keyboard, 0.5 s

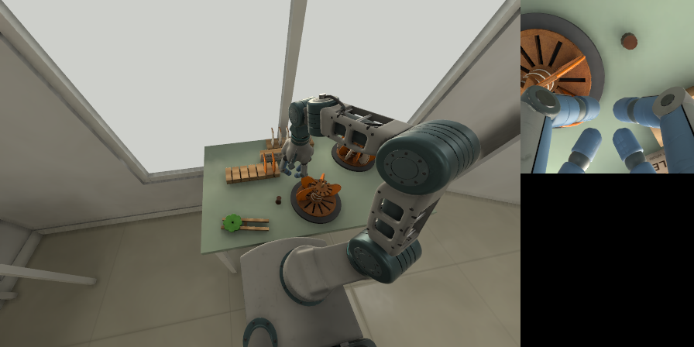R 135 546 426, 4 100 -1, -42 3 91, 25, tips 0 -23 157, 21 0 156, 0 21 156, -21 0 156. Base. Camera 724, 0 80 60, 100 0 0

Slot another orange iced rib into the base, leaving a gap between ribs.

> a90 f10 w93 i5 e50 j5 x4 thumb 0 3 -1 index -4 0 -1 middle 0 -2 -1 ring 4 0 -1
